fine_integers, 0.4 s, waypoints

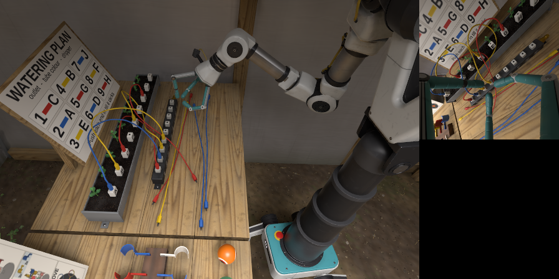R 511 -369 193, 68 -3 -74, -73 -14 -67, 23, tips 0 -18 168, 15 9 168, -15 9 167. Base. Camera 473 331 786, -8 -65 -76, -99 11 1
51081,-36851,19320,-19273,16934,-7811,2267,0,-1773,16763,1548,873,16753,-1527,895,16736,0,0,0

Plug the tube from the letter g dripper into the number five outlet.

49074,-26962,12763,-17468,22110,-3693,2268,0,-1770,16768,1609,893,16744,-1519,897,16745,-4,4,-1
